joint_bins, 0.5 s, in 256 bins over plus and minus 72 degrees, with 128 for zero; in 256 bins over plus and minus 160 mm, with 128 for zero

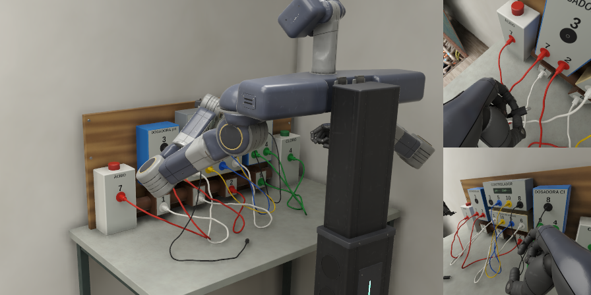R joints 84 63 -68 66 122 -87 -31, 447 -391 265, -9 73 -68, 92 32 23, 13, tips 17 27 106, 17 67 107, 6 43 74, -10 40 66, -22 39 60. L joints 25 60 -63 103 39 -113 134, 504 82 248, 23 -51 -83, -32 -84 43, 0, tips 17 -36 105, 19 -56 107, 7 -45 63, -10 -42 56, -22 -42 51. Torso joints 644. Base. Camera -967 939 769, 81 -52 -26, -54 -84 1

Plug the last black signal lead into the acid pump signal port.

128 128 128 128 128 128 128 35 128 128 128 128 128 128 128 128 128 128 128 128 128 128 128 118 145 137 87 134 134 149 1 128 128 128 128 128 128 128 128 128 128 128 128 128 128 128 127 128 128 128
